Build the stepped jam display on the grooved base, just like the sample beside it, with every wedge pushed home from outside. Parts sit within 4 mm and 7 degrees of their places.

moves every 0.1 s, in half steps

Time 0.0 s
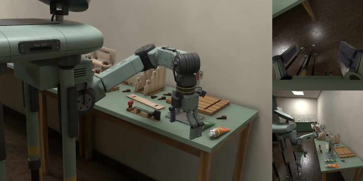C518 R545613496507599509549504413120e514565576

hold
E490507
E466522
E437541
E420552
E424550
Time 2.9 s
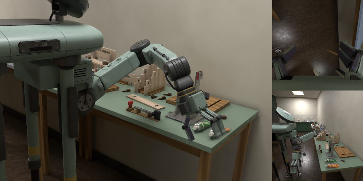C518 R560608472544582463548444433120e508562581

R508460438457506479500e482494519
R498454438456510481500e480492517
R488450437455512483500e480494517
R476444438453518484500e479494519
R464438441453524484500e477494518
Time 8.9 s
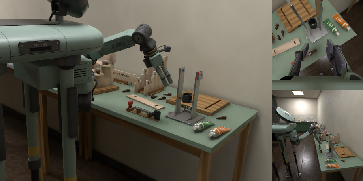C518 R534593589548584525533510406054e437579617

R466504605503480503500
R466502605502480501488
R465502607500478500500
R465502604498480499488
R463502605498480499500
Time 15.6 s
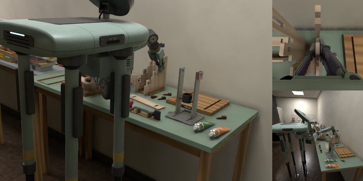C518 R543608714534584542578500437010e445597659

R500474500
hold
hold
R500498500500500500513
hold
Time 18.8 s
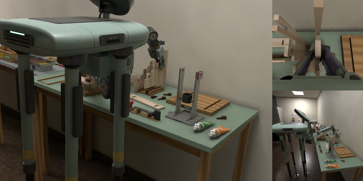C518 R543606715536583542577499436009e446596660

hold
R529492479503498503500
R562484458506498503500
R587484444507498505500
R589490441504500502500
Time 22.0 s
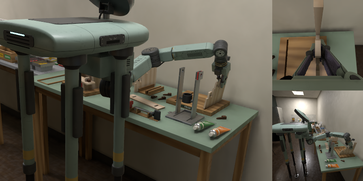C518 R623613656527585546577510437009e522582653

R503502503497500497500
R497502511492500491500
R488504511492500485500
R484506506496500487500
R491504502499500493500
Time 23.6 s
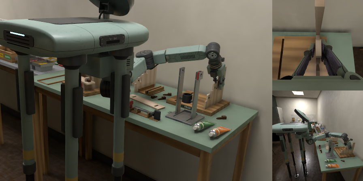C518 R621615658536583542578498437018e515586657

R497496497
R491476487
R481454476
R476440470
R475438469
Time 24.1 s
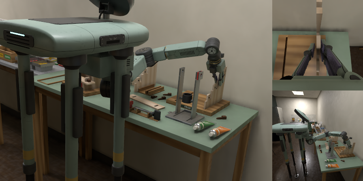C518 R617607653536583542578499437018e514582657

R478442469
R479448473
R487468485
R496490496
hold
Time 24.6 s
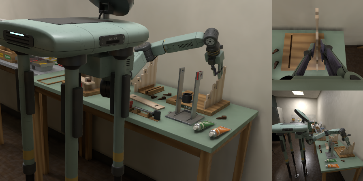C518 R613597648536583542578499437018e513576656

hold
hold
hold
R470494511498502491500
R438490526495504486503
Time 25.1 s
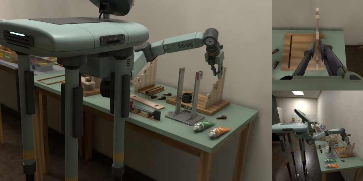C518 R612597648537583542577497437018e510577657

R414492542495504486500e394538541
R410500549496504490504
R409506555500502494500
R408508556
R411508553503498503500
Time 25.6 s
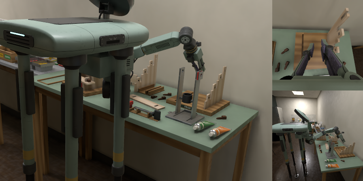C518 R588597661546580540575489435022e483585665

R408508556505498506503
R408508556507498507500
R411508556508496509500e427518493
R409508558508494512500
R411508556507496510503
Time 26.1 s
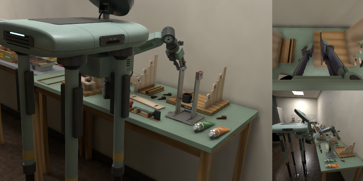C518 R565599676539580546577498436025e461590664

R408508556507496510500
R409508555507496510500
R412508555507496510500
R411506556505496509504
R412506555
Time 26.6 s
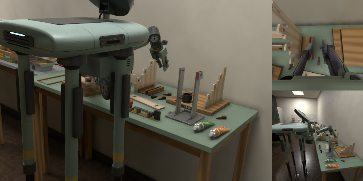C518 R540601691531580551579508439031e441594658

R411508556501498501500
R411508556503500497500e437544466
R414508556500502492500
R424510553498504486500
R441512545497506484500
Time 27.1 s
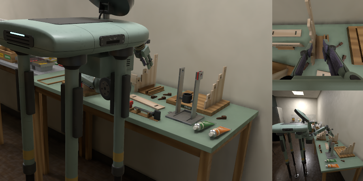C518 R518603705536578551578504438032e426605648

R466510528498504489500
hold
hold
hold
R500500500
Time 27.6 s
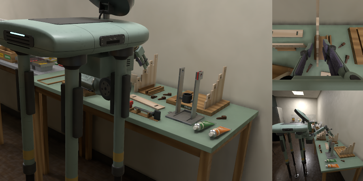C518 R514604709541577549577500437032e423610646

hold
hold
R512520513
R524542530
R531556537
R529554536
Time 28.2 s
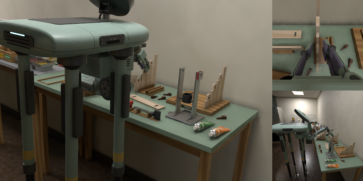C518 R518611714541577549577500437032e426613648

R524546530503500500500
R519538524
R516530521
R515524516
R509514510
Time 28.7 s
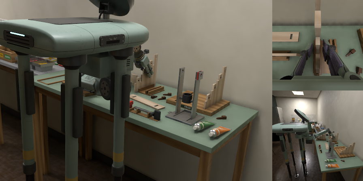C518 R523621720541576550577500437032e430617650

hold
hold
R499500499500500500468
hold
hold
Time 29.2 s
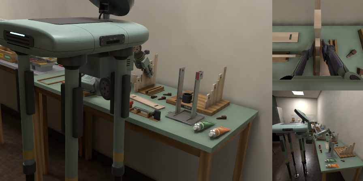C518 R523622720541576550577500437025e430618650

hold
hold
hold
hold
hold
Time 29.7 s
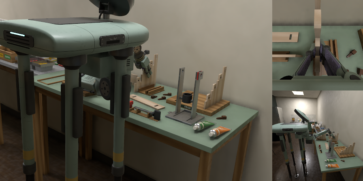C518 R523622720541576550577500437009e430618650

R500496500
R500480500
R500460500
R500450500
R500454500
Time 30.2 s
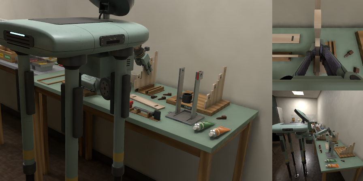C518 R523615720541577550577500437009e430614651

R500470500
hold
hold
hold
R522482483504496507500
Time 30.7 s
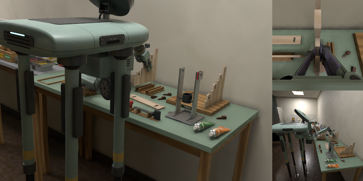C518 R523611720540577550578501437009e431611652

R549466464506494513500
R572468449506496516500
R582484442504498510500e559462533
R591496437
R593502435
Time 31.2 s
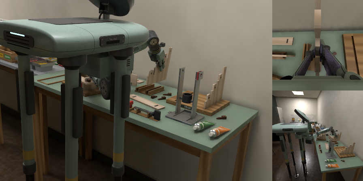C518 R544606706531578554579510440009e444601659

R588504437497502497500
R590508435495506494500
R588512437493506493500
R588516437496504493500
R588518437
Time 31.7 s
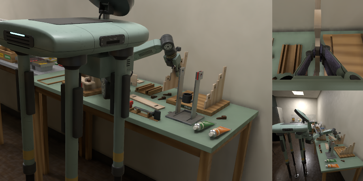C518 R565609691536578551578505437009e460598664

R587520438501500499500e581498513
R575526446504500504500
R565530455507498507500
R537520475507498507500
hold
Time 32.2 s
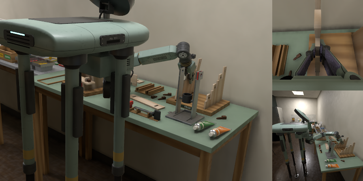C518 R583616678533577555578511438009e479596666

hold
hold
hold
R499504499
R499508499
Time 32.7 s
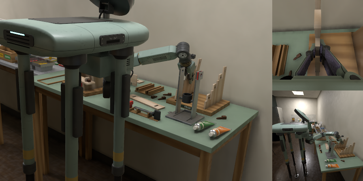C518 R583616678533577554578510438009e479596666

R499510499
R501508499
R503506497
R504504496
R501502501496500496500
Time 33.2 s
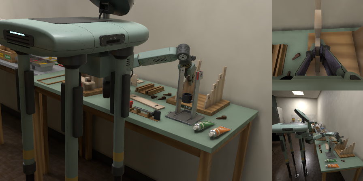C518 R583618678533577554578510438009e479597666

R498500510492500491500
R491506511492500488500
R488510505496500487500
R493508501498498491500
R497502500499498496500
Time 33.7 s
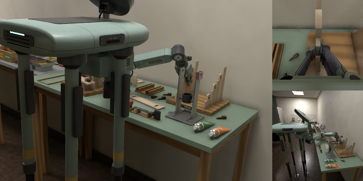C518 R581620680539577550578501438009e474602666

hold
hold
hold
R500502500
R499504499
R497506500497500497500
